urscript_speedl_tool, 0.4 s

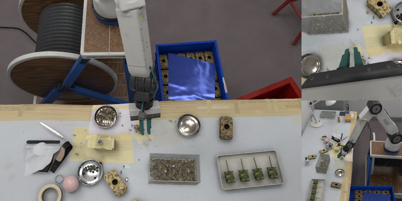R -1 1075 299, 4 81 -58, -99 -5 -15, 14. Camera 1136, 2 93 37, 100 -2 0

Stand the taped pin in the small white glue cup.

speedl(in_tool([0.006, 0.001, 0.088, 0.01, 0.00, -0.02]), a=5)
rq_move(202)
